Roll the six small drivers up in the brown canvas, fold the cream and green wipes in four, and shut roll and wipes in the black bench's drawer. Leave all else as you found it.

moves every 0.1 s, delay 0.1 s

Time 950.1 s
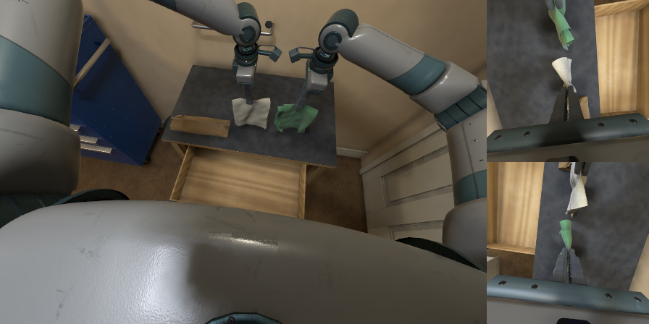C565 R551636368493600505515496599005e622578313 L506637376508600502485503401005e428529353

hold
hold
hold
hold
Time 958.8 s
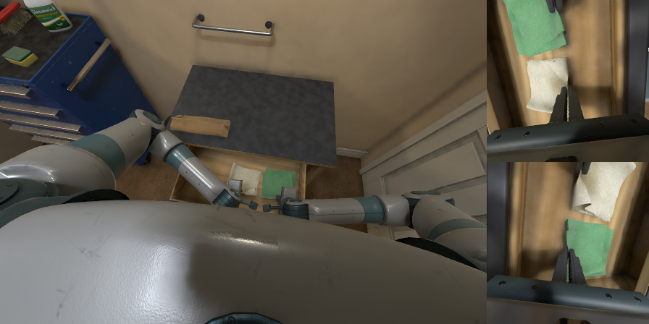C565 R540709299499592538514462592005e623627271 L495708306513593536486537408005e422619330

R500503503500500500514e499498506 L500504500500500500515
R500503501499500500505 L500503499499500500505
R499502498499500500511 L499502497499500500504
R499501496498500500500 L499500496498500500500
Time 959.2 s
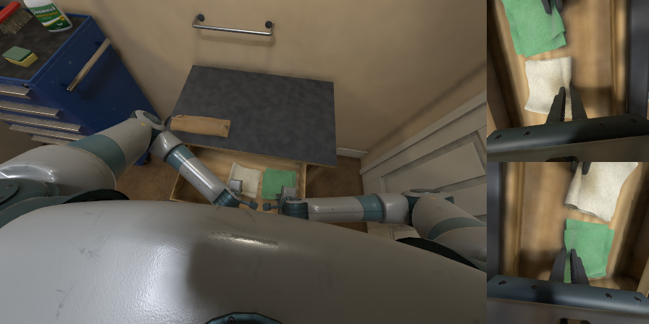C565 R540709300499593538514463592020e623627273 L495709306513593535486536408019e422619330

R498501493498500500510 L499500495498500500510
R498501493498500500500 L499500495
R499502493498500501500 L499501495498500500500
R499499492497500501503 L499498494
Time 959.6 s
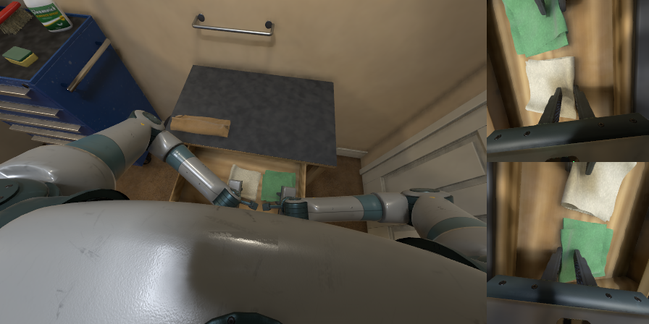C565 R540709299499593536514465592029e623627273 L495709304512594533486534407029e422619330

R498496492497500501505 L499495493497500501505
R498491490496500501500 L498489492497500501500
R498485489496500501503 L498485490496500501503
R498480490495500501500 L498480490495500500500
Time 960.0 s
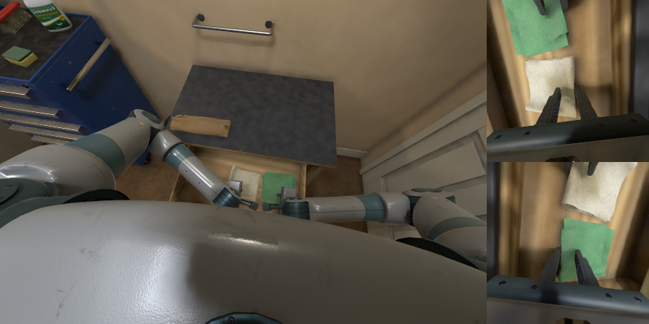C565 R539707296498595533514468594037e623626273 L495707302512595530486531406037e422619330

R498476492494500501503 L499476492494500500503e497486510
R499470496493500502500 L499470496493500500500e496479515
R500465500492499503504 L499465500492500500503
R501461502492499503500 L500462502491501499500
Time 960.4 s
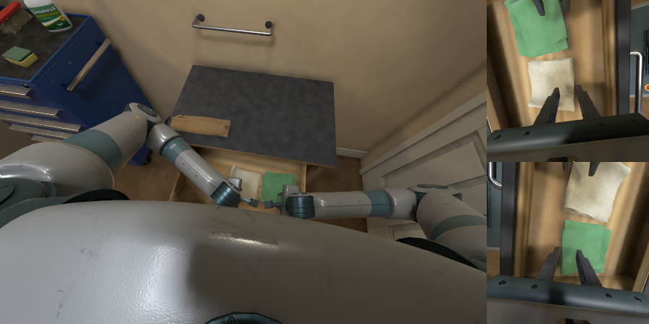C565 R539698294495597525515476596044e626622276 L494697300512597522486523404043e420613334

R500461503492499503500 L500461503491501499500
R500467502493500502500 L500467503493500499500
R500475501495500502500 L500474502495500500500
R500485500497500501500 L500485500
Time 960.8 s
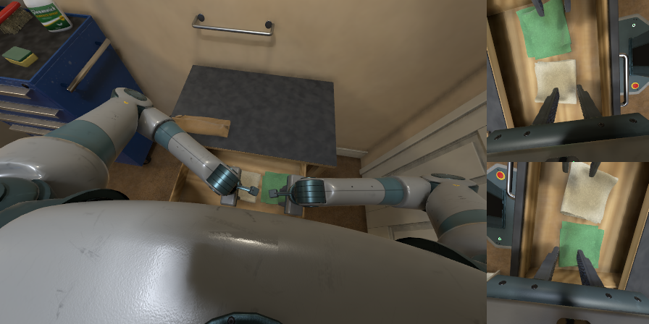C565 R539686295492598517515485598044e629616280 L494686301513598513486515402043e417604339

L500492499498500500503
hold
L500499500500500500500
hold
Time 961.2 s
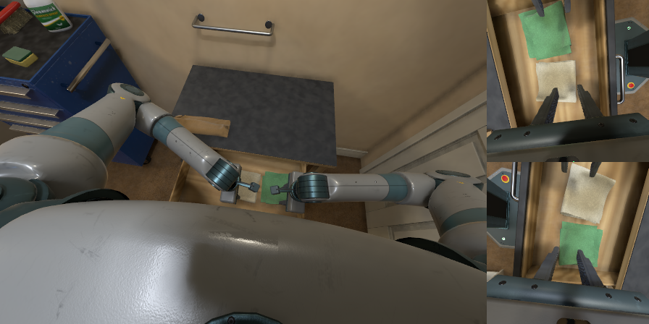C565 R539684295492598515515486598044e629615281 L495684301513599511485513402046e417603340

hold
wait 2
R495492507499500500505 L491494506499500500503
R489485515498500500513e491492523 L482487514498500500510e477475507
R482475526497501501500 L471478524497501500500
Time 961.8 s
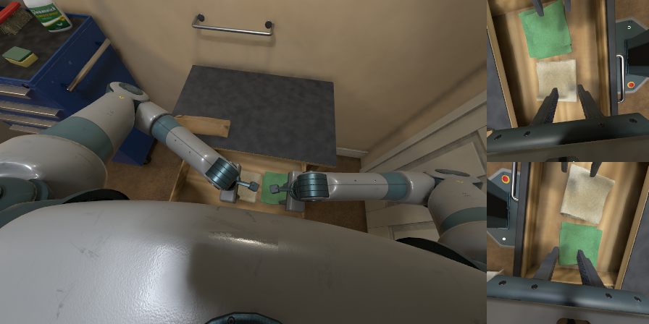C565 R538683297492599514515487598057e628615284 L492682304512599511485513402056e414600341

R477469534495501501508 L462472530496501501507
R474465538495501501500 L457468534495501501500
R472464539495501500506 L456467536495501501506
R470467540495501500500 L456468538495501501500
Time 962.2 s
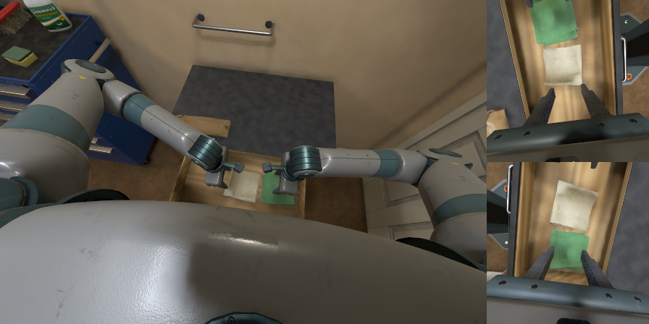C565 R530672309491599509516493598071e620609297 L479673314512599506484507402069e396582341

R468471542496501500504 L456471540496500501505
R466477544497500499500 L456476543497500501500
R464483544498500499503 L456481545498500502503e458459480
R463487545498500498500 L456485547499500503500e465464481
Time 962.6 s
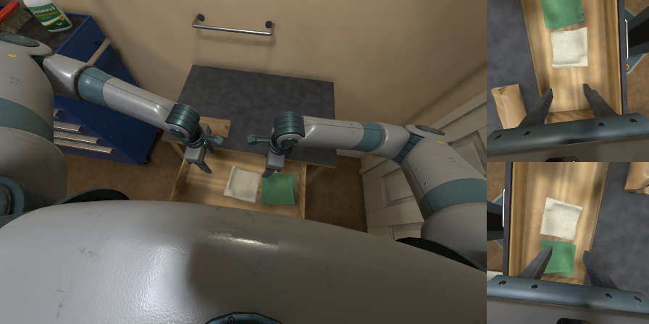C565 R519664324492600504517497599078e608604311 L464664329511599501483503401077e379566335

R462490545499501498503 L456488549499500503503e471469482
R462491546499501498500 L457490550500501503500
R462491545500501498503 L457491551500501503504
R462491545500501498500 L457492550500500503500
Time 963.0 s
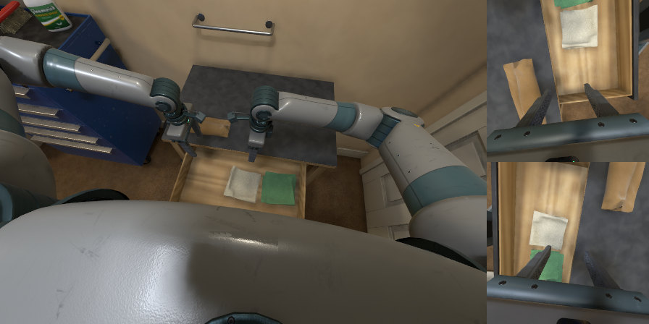C565 R508661338494600502517499598084e596601318 L451661343508600500482502402084e371558330

R462491545500500498503 L457491550500500503503
R462491545500500498500 L457491550500500504500
R462491545500500498504 L457491551500501504503e496488497
R463491546500501498500 L457491550
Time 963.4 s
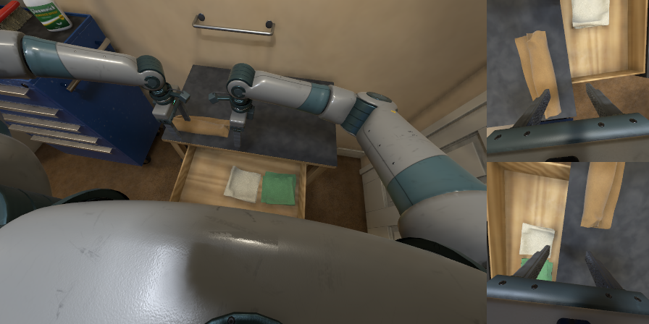C565 R494658353497600501518500598091e580597326 L437659361504600499482500402090e366554325

R464491544500501498500 L458491549501500503500
R469493537 L464492541501500503500
R477494528501500499500 L473494531
R487496516 L485496518
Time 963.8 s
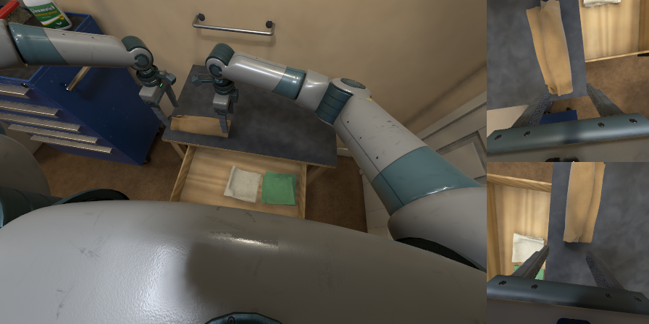C565 R482656368500600499518501598091e559589331 L422656377502600499482499402090e366551324

R495497507501500500500 L494497507500500501503
hold
hold
hold
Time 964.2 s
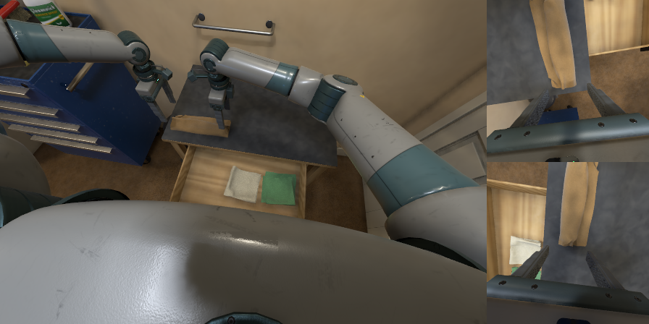C565 R480655370500600500518500598091e556588331 L420656380501600499482499402093e366551325

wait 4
L501498499
R502499499 L502498499
hold
R502499499
hold
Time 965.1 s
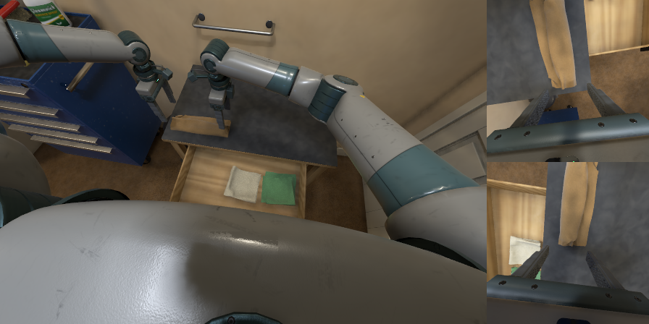C565 R480656370500600500518500598091e556589331 L420656380501600499482499402093e366551325

hold
R501506500500500500503 L500506500
R500515502500499500506 L499515501501499501497
R499526504 L498526503
R499531505 L497532504e510516509
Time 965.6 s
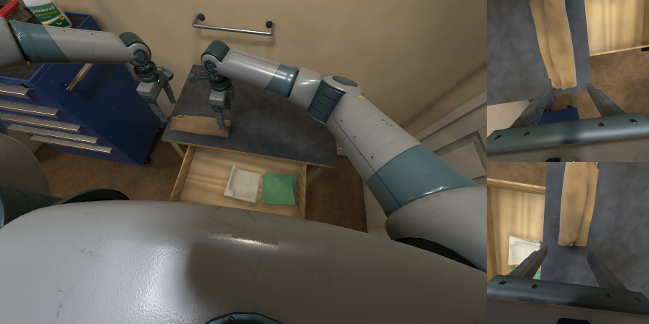C565 R480659371500600500518500598097e555590330 L420659380500600499482499402090e367553326

R499532503e490510495 L498531503500499500500e511515508
R500529501501499500500e491510495 L499528501e510514508
R500524500 L500524500e508512506
R501522499 L500523498
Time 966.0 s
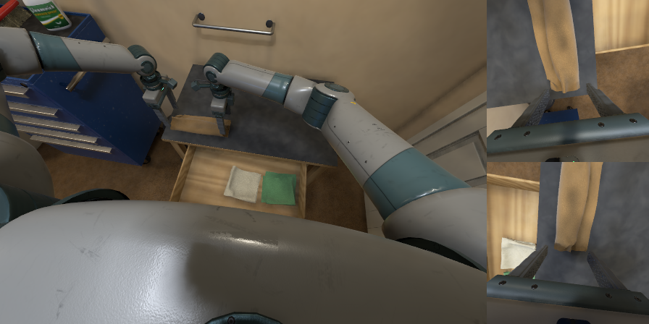C565 R480668372500600500517500599097e553593329 L419668381500600499483499401090e370557328

R501521499 L501521499
R501520499 L501520499
R501517499 L501516499
R501513499 L500512499
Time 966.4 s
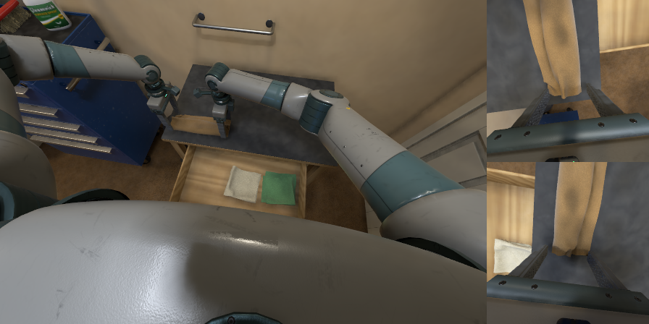C565 R480675373500600500516500599097e552597327 L419676381500600499483499401090e372560329

L500506499
L501502499
R501500499
hold
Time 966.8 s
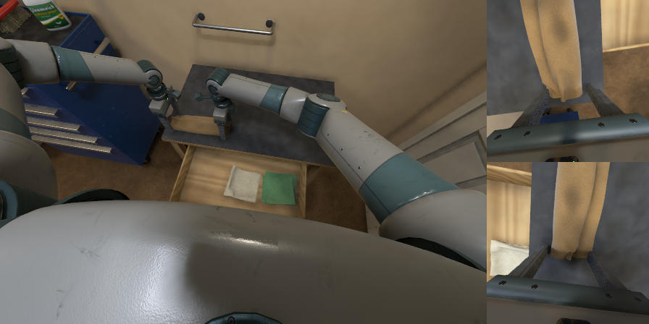C565 R480679373500600500517500599097e551598326 L419679381500600499483499401090e373562330

hold
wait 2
L500500499
R501500499
L501500499
